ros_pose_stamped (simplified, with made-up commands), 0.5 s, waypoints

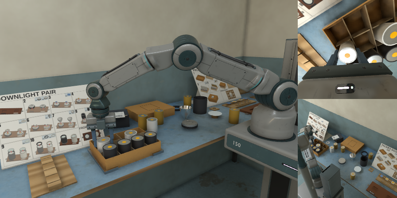R 604 -380 72, 0 1 -100, -92 39 1, 54. Base. Camera 862 371 469, -52 -81 -27, -84 55 -3
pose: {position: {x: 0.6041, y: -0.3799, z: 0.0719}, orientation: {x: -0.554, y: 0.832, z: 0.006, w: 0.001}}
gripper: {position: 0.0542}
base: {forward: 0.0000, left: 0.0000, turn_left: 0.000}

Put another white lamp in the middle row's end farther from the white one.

pose: {position: {x: 0.6045, y: -0.3796, z: 0.0696}, orientation: {x: -0.554, y: 0.832, z: 0.006, w: 0.001}}
gripper: {position: 0.0782}
